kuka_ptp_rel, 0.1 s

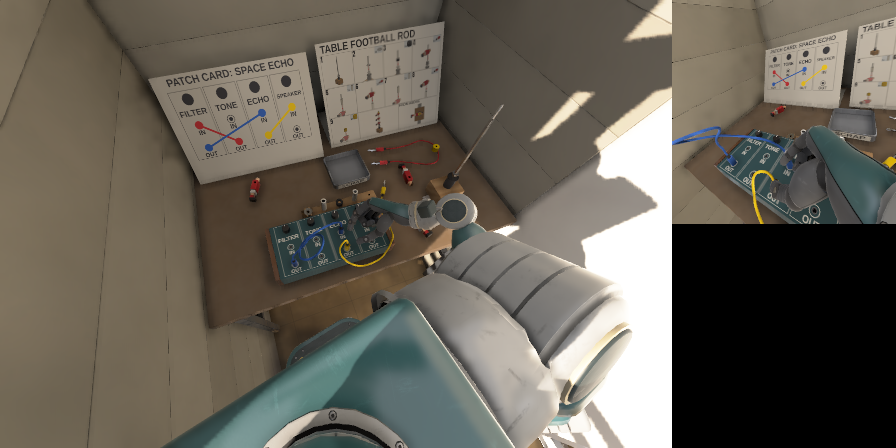R joints -35 18 33 129 83 -71 1, 297 -201 862, -1 76 -65, 100 2 1, 13, tips 15 27 124, 15 67 126, 6 43 75, -10 41 66, -21 40 59. Torso joints 696. Head -30 63. Camera 104 -35 1397, 39 -22 -89, -50 -87 0

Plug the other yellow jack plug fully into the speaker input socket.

PTP_REL {A1 0.96, A2 2.67, A3 0.20, A4 0.97, A5 -1.46, A6 -0.98, A7 0.74}
